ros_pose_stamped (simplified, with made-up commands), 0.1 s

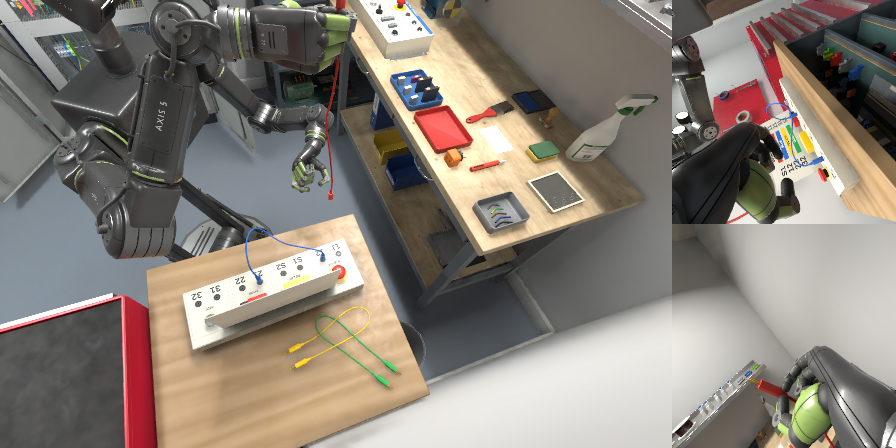R 550 -59 638, 53 83 -17, 85 -50 18, 0, tips 17 34 107, 19 54 107, 7 44 67, -10 42 60, -22 40 54. L 484 -10 125, 65 -70 -31, 73 68 0, 15, tips 17 -25 106, 17 -68 108, 6 -43 74, -10 -40 66, -22 -39 60. Base. Camera 652 -536 894, -9 49 -87, 97 26 4
right_pose: {position: {x: 0.5502, y: -0.0586, z: 0.6381}, orientation: {x: -0.634, y: -0.428, z: -0.590, w: 0.259}}
right_gripper: {position: 0.0000}
right_thumb: {thumb_x: 0.0167, thumb_y: 0.0343, thumb_z: 0.1066}
right_index: {index_x: 0.0190, index_y: 0.0536, index_z: 0.1072}
right_middle: {middle_x: 0.0068, middle_y: 0.0440, middle_z: 0.0674}
right_ring: {ring_x: -0.0101, ring_y: 0.0417, ring_z: 0.0596}
right_little: {little_x: -0.0217, little_y: 0.0402, little_z: 0.0541}
left_pose: {position: {x: 0.4840, y: -0.0100, z: 0.1246}, orientation: {x: 0.324, y: 0.743, z: -0.234, w: 0.537}}
left_gripper: {position: 0.0154}
left_thumb: {thumb_x: 0.0170, thumb_y: -0.0255, thumb_z: 0.1060}
left_index: {index_x: 0.0171, index_y: -0.0683, index_z: 0.1078}
left_middle: {middle_x: 0.0064, middle_y: -0.0434, middle_z: 0.0741}
left_ring: {ring_x: -0.0098, ring_y: -0.0404, ring_z: 0.0658}
left_little: {little_x: -0.0216, little_y: -0.0387, little_z: 0.0598}
base: {forward: 0.0000, left: 0.0000, turn_left: 0.000}

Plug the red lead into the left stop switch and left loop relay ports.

right_pose: {position: {x: 0.5497, y: -0.0592, z: 0.5970}, orientation: {x: -0.633, y: -0.429, z: -0.589, w: 0.260}}
right_thumb: {thumb_x: 0.0166, thumb_y: 0.0357, thumb_z: 0.1061}
right_index: {index_x: 0.0192, index_y: 0.0514, index_z: 0.1061}
left_pose: {position: {x: 0.4835, y: -0.0105, z: 0.1250}, orientation: {x: 0.325, y: 0.743, z: -0.234, w: 0.537}}
